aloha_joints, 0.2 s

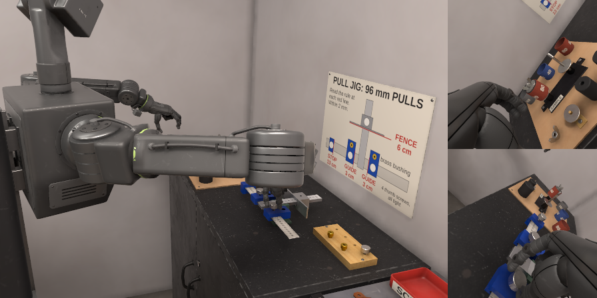R joints 99 54 -115 96 120 -41 -47, 527 -185 83, 3 0 -100, 31 95 1, 3, tips 0 28 105, 26 49 106, 6 37 59, -8 34 53, -17 33 48. L joints 99 90 -104 118 61 -37 18, 513 379 161, 32 12 -94, -90 36 -26, 53, tips 12 -6 104, 20 -72 105, 5 -72 106, -8 -34 56, -18 -33 50. Torso joints 767. Base. Camera -132 -866 561, 55 77 -33, 81 -58 2
[1.736, 1.563, -1.808, 2.058, 1.071, -0.652, 0.311, 0.66, 0.012, -0.006, 0.104, 0.020, -0.072, 0.105, 0.005, -0.072, 0.106, -0.008, -0.034, 0.056, -0.018, -0.033, 0.050, 1.733, 0.939, -2.004, 1.684, 2.101, -0.720, -0.825, 0.03, 0.000, 0.028, 0.105, 0.026, 0.049, 0.106, 0.006, 0.037, 0.059, -0.008, 0.034, 0.053, -0.017, 0.033, 0.048, 0.767, 0.000, 0.000, 0.000]

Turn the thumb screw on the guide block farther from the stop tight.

[1.736, 1.563, -1.808, 2.058, 1.072, -0.652, 0.310, 0.66, 0.012, -0.006, 0.104, 0.020, -0.072, 0.105, 0.005, -0.072, 0.106, -0.008, -0.034, 0.056, -0.018, -0.033, 0.050, 1.733, 0.939, -2.004, 1.684, 2.102, -0.719, -0.825, 0.00, 0.009, 0.036, 0.104, 0.020, 0.040, 0.103, 0.006, 0.037, 0.058, -0.008, 0.033, 0.054, -0.017, 0.033, 0.048, 0.767, 0.000, 0.000, 0.000]
